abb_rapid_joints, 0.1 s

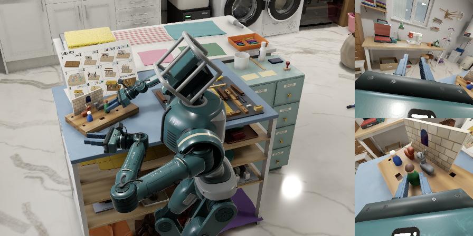R joints 79 115 -107 114 -44 5 -55, 384 -521 68, 87 8 -49, 9 -100 0, 27. L joints 83 28 -92 137 -8 -94 -92, 455 13 258, 97 -26 0, -26 -97 -1, 30. Torso joints 394. Base. Camera 319 1364 1225, -13 -82 -55, -99 16 0
T_ROB_R: MoveAbsJ [79.4,115.3,-107.2,114.5,-44.1,5.3,-55.3], vmax, fine, tool0;
T_ROB_R: g_MoveTo 27.5;
T_ROB_L: MoveAbsJ [83.2,28.1,-91.8,136.7,-8.1,-93.7,-91.7], vmax, fine, tool0;
T_ROB_L: g_MoveTo 30.5;
Set_torso [393.7];
Set_base [0.0,0.0,0.0];

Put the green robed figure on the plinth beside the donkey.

T_ROB_R: MoveAbsJ [81.0,115.1,-109.0,114.1,-44.0,5.2,-56.1], vmax, fine, tool0;
T_ROB_R: g_MoveTo 0.4;
Set_base [-0.2,0.0,0.0];
